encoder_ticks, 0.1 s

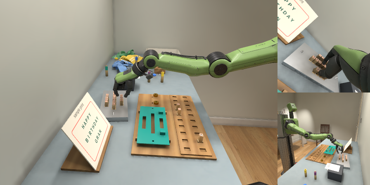R joints 63 20 34 -54 -3, 757 -430 78, 7 -22 -97, 96 -25 12, 12, tips 15 27 124, 15 66 125, 7 43 66, -10 42 59. Torso joints 616. Base. Camera 922 394 482, -26 -87 -42, -96 28 3
2769,2279,2436,1431,2009,12,15,27,124,15,66,125,7,43,66,-10,42,59,616,0,0,2048

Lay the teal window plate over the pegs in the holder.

2797,2289,2486,1335,2075,12,15,27,124,15,65,125,7,44,69,-10,41,64,616,0,0,2048
